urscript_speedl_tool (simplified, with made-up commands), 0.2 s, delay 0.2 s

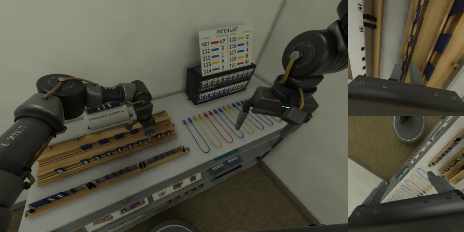R 244 305 236, 0 100 0, -97 0 24, 110. L -139 617 436, 0 100 0, -40 0 92, 22. Camera 710, 0 73 68, 100 0 0

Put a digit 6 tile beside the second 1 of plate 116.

right: speedl(in_tool([0.000, 0.000, 0.000, 0.00, 0.00, 0.00]), a=5)
right: rq_move(0)
left: speedl(in_tool([0.006, -0.003, 0.039, 0.00, 0.00, 0.00]), a=5)
left: rq_move(204)
